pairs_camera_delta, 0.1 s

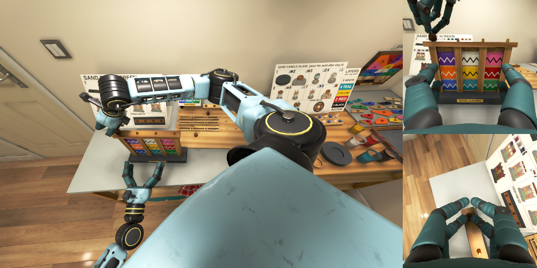R -344 -31 509, -56 33 75, 27 -79 55, 1, tips 18 -8 131, 19 9 131, -19 10 131, -19 -13 131. L -224 127 531, 1 -87 49, 100 1 0, 110, tips 19 63 131, 19 -63 131, -19 -63 131, -19 63 131. Base. Head -49 55. Camera 659, 0 -57 -82

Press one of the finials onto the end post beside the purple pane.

R: position x=+0 y=+3 z=+4 grip=-1 thumb thumb_x=+0 thumb_y=+3 thumb_z=+0 index index_x=+0 index_y=-5 index_z=+0 middle middle_x=+0 middle_y=-5 middle_z=+0 ring ring_x=+0 ring_y=-1 ring_z=+0 | L: position x=+0 y=+0 z=+0 grip=-1 index index_x=+0 index_y=+0 index_z=+0 middle middle_x=+0 middle_y=+0 middle_z=-1 ring ring_x=+0 ring_y=+0 ring_z=+0 | base forward=+0 left=+0 turn_left=+0.0
